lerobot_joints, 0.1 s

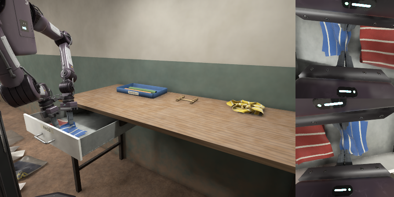R joints 14 -5 -99 77 -8 -86 65, 148 153 773, 25 -7 -96, 63 -74 22, 2. L joints 52 64 -123 113 -16 -24 -24, 211 207 773, 2 -26 -96, -63 74 -22, 3. Torso joints 851. Base. Camera 393 -832 1202, 26 92 -28, 96 -27 0
{"right_j1.pos": 14.0, "right_j2.pos": -4.8, "right_j3.pos": -99.1, "right_j4.pos": 76.7, "right_j5.pos": -8.2, "right_j6.pos": -85.6, "right_j7.pos": 65.5, "right_grip.pos": 2, "left_j1.pos": 51.9, "left_j2.pos": 63.6, "left_j3.pos": -123.3, "left_j4.pos": 112.6, "left_j5.pos": -16.2, "left_j6.pos": -24.2, "left_j7.pos": -24.2, "left_grip.pos": 3, "t1.pos": 850.9, "forward.pos": 0.0, "left.pos": 0.0, "turn_left.pos": 0.0}

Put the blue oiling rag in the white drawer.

{"right_j1.pos": 13.9, "right_j2.pos": -5.7, "right_j3.pos": -99.9, "right_j4.pos": 74.6, "right_j5.pos": -7.8, "right_j6.pos": -84.0, "right_j7.pos": 65.8, "right_grip.pos": 0, "left_j1.pos": 50.9, "left_j2.pos": 63.0, "left_j3.pos": -123.6, "left_j4.pos": 111.2, "left_j5.pos": -15.0, "left_j6.pos": -23.9, "left_j7.pos": -24.8, "left_grip.pos": 0, "t1.pos": 851.0, "forward.pos": 0.0, "left.pos": 0.0, "turn_left.pos": 0.0}
